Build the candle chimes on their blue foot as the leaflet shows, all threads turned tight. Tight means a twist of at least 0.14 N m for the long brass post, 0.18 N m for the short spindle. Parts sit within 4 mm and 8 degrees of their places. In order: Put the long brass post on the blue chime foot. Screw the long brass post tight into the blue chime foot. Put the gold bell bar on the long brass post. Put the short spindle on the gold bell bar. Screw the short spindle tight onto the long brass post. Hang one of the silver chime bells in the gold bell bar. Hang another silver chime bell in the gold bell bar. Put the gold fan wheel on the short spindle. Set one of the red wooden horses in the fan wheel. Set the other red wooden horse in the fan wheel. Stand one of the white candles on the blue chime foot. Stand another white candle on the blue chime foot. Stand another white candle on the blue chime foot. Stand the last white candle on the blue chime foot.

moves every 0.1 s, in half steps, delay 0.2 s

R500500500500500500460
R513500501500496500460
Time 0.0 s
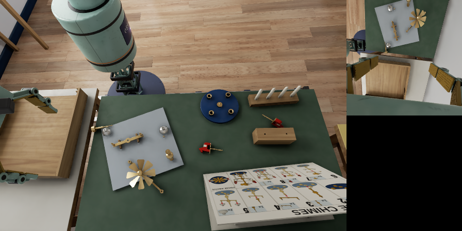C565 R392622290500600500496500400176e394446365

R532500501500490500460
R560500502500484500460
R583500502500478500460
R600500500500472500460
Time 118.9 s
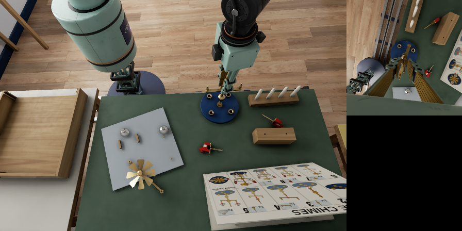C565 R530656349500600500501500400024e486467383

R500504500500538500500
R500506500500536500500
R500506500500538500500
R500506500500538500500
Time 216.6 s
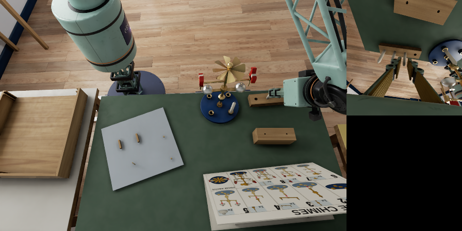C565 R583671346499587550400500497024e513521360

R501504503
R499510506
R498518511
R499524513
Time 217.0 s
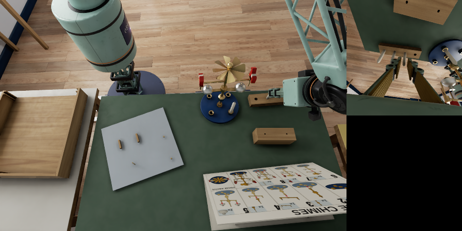C565 R583672346499587550400500497024e514521360

R499526513
R500522512
R501516510
R500508504
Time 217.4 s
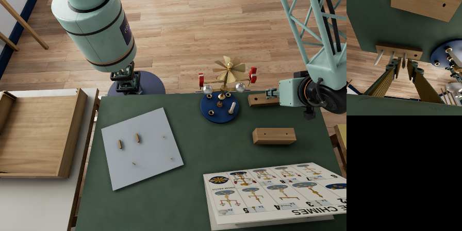C565 R582677349499587550400500497024e515523361

hold
hold
R500500500500500500484
hold
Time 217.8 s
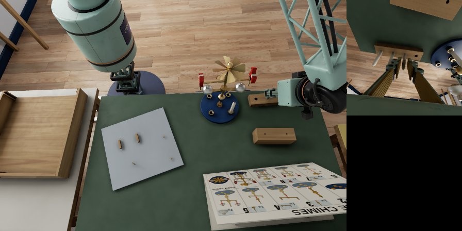C565 R582678350499587550400500497024e516524361

hold
hold
hold
hold
hold
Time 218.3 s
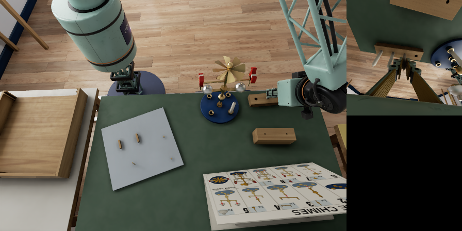C565 R582678350499587550400500497011e516524361

R500500500500500500497
R500500500500500500497
R500500500500500500497
R500500500500500500504
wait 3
R500480500
R500458500
R496436495
R489432487
R472442462
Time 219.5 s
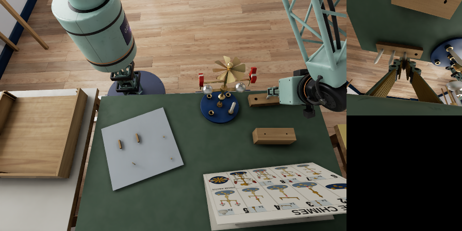C565 R582672350499587549400501497011e513518362

R453464439
R439486423
R430498422503502502500
R422504431
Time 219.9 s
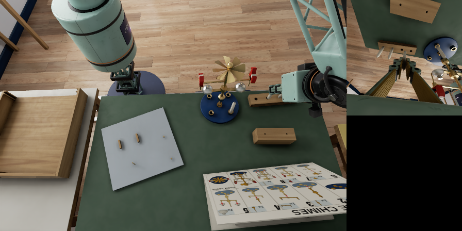C565 R575661340499587549400501497011e505512356

R413504442
R406504462
R398504482
R397504507498500503500
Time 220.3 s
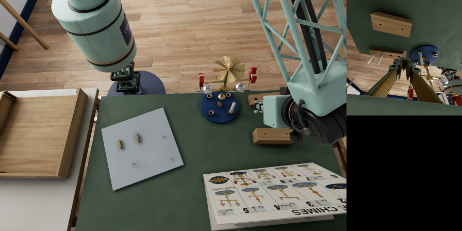C565 R557662326500586551400501499011e494510347

R400504526
R403506539
R409506545500498504500
R427514540
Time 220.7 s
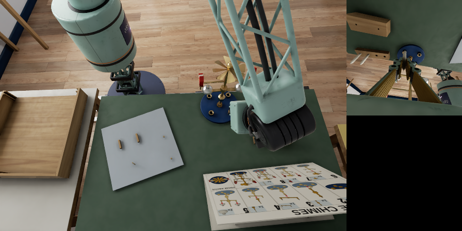C565 R535663328501587550400502500011e484499345

R448524531
R473530517
R491530506
R500518500
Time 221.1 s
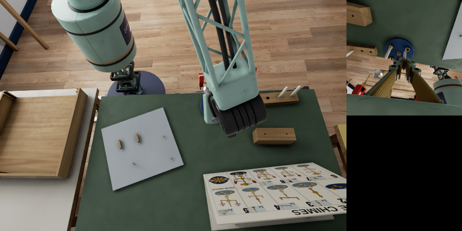C565 R520667336501587550400501500011e480496345

hold
hold
hold
hold
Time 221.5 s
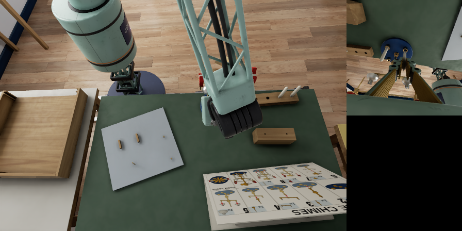C565 R520670336499586550400500499011e481498344

R500508500499502502500
R500516500
R502518501
R500516500
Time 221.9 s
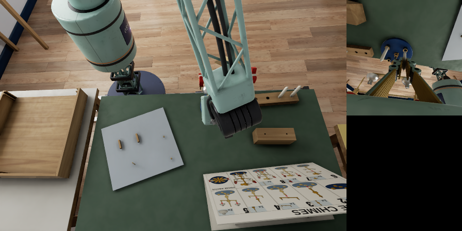C565 R520671336499587550400499500011e482499344

R500516500
R500516500
R500514500
R500512500
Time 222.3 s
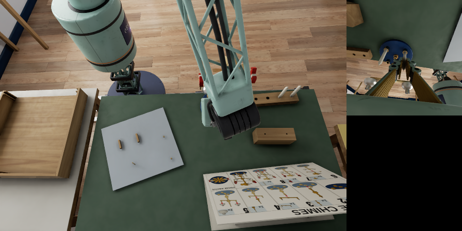C565 R520675336499587550400499500011e483502343

hold
R500504500
hold
hold
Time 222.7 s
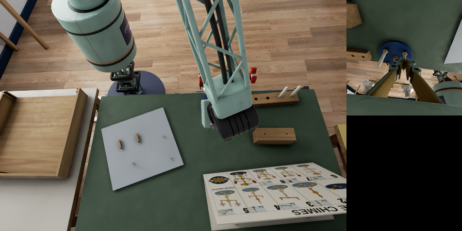C565 R520677336499587550400499500011e483503342

R500504500500500500510
R500504500500500500509
hold
hold
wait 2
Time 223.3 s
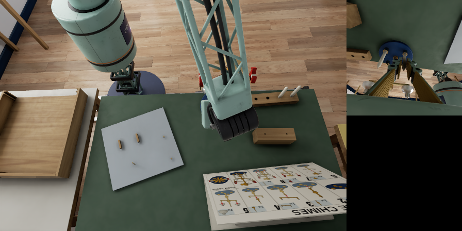C565 R520677336499586550400499500020e483503342

hold
hold
hold
hold
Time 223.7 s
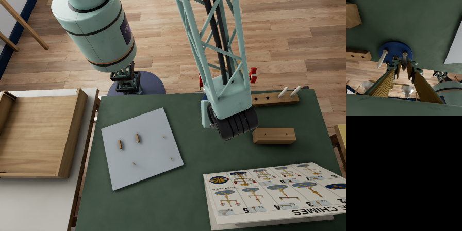C565 R520677336499587550400499500020e483503342

hold
hold
hold
R499484490
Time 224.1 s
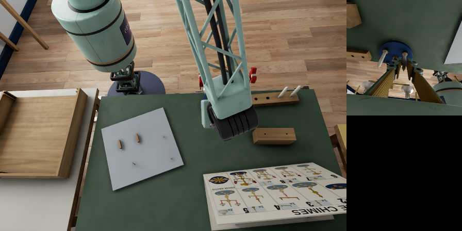C565 R520677336499587550400499500020e483503342

R501466479
R502448471
R505438465499500502500
R516434463495500501500
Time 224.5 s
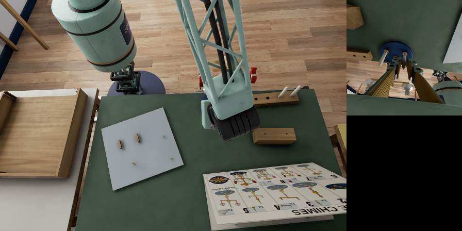C565 R520672333499587550400499500020e481499343

R534438467491500499503
R564446476484498500500
R585458484474498500504
R598466489469498500500
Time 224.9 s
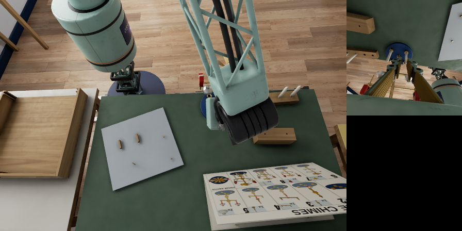C565 R525658325500589545400499501022e480491349

R599468492469500500500
R600472498468500499500
R602476506464500497500
R599486518464498497500
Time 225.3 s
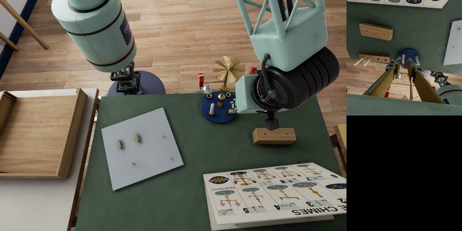C565 R546650323498597526400498500024e489485363

R597494529463498496500
R591504544462500498500
R583512556462500498500
R573524565464498497500
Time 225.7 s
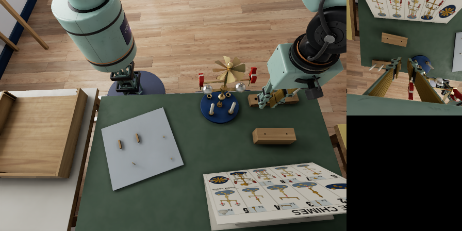C565 R567648327499600501400499499024e500482380

R561532573466498498500
R555536578467498496500
R551540581469498497500
R546540582469498497500
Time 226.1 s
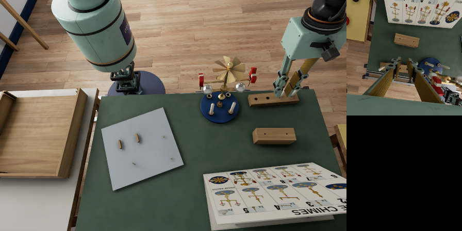C565 R582653341499597476400499499024e513484399

R546542582471500498500
R539548563475500499500
R529552534481498500500
R513550506491498499500
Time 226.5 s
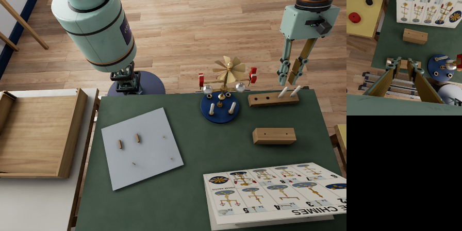C565 R592661358501590456400500499024e526492417

R504536493
R499518490
hold
R500502500500500500500
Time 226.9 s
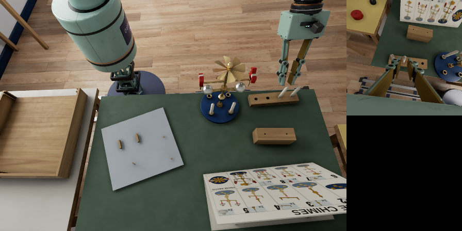C565 R595670359501587450400500498024e531499418

R500500500
hold
R499500497
R500510493
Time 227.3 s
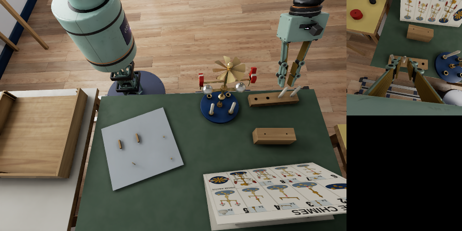C565 R595671359501587450400500498024e531499418

R499524486498500499500
R500532481
R500528484
R501516491
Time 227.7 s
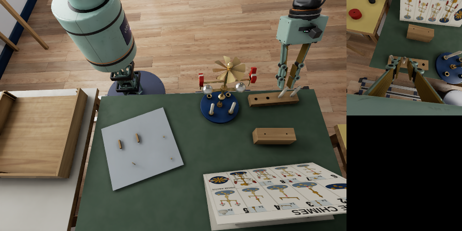C565 R595675357501586450400500498024e533503416

R499506497
hold
R500500500500498500484
hold
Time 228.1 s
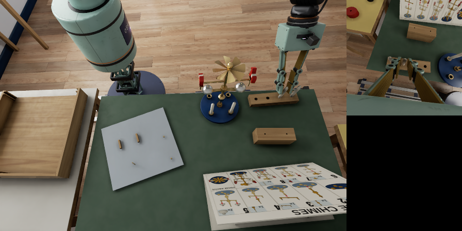C565 R595677355501586449400500498024e533505415

hold
hold
hold
R500500500500500500497
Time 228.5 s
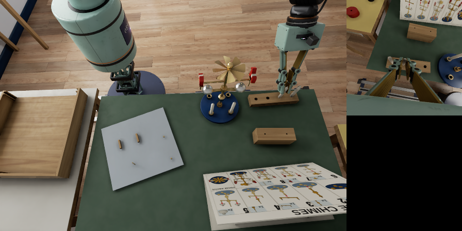C565 R595678355501586449400500498011e533505415

R500500500500500500497
R500500500500500500497
R500500500500500500504
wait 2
R500478500
R499456502
R491434504500502500500
R479430504500504500500
R445446509502510501500
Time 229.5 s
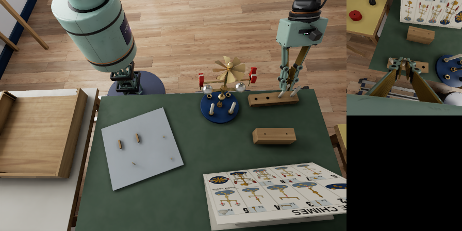C565 R594669356502586449400501498011e530498416

R413472515502514501500
R397494519501516503500
R391502520502518504500
R390506519501520505500
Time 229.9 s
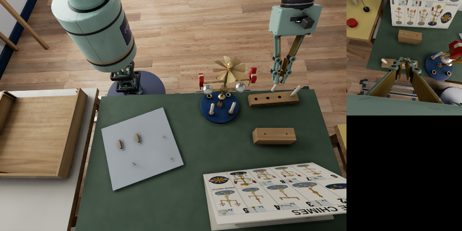C565 R578661359499586450400502505011e522486418

R386508517501520505500
R390506519501520505500
R397510515501518505500
R421520503501514505500
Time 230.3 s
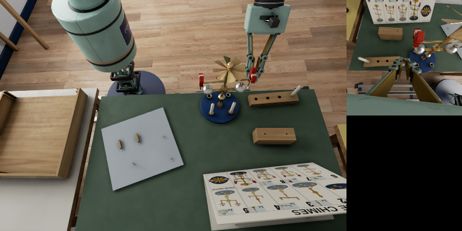C565 R554662363493587451402502518011e517480418

R447532491501512503500
R472536485
R488530485
R495516492
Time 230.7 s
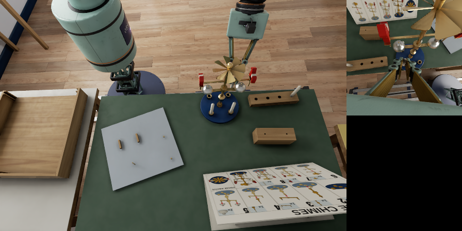C565 R542668362488587452403501526011e517482414

R499506497
hold
hold
hold
